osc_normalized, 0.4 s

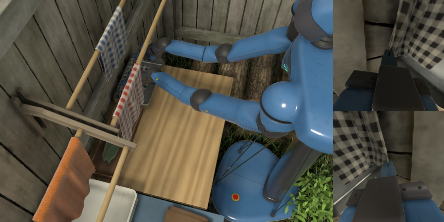R 854 -179 110, 80 11 -59, 58 8 81, 2. L 827 13 110, 80 12 -58, -58 -8 -81, 2. Base. Camera 155 811 1423, 25 -47 -85, -91 -41 -5

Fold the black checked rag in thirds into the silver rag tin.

[-0.109, -0.019, -0.071, -0.025, 0.130, 0.000, 0.96, -0.110, -0.012, -0.071, -0.026, 0.145, 0.001, 0.96, 0.000, 0.000, 0.000]
